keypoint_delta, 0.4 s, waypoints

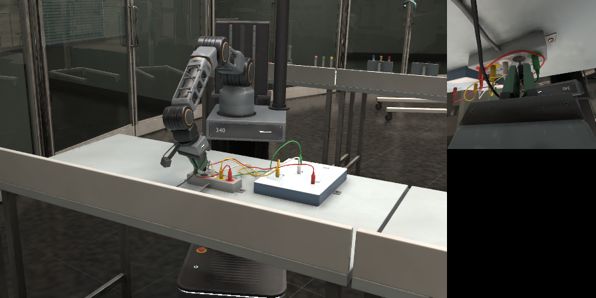R -67 522 1566, 32 86 39, -77 0 64, 11. Base. Camera 598, 0 29 96, 100 -1 0

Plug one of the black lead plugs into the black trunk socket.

R499496499492501507508501494 B500500500
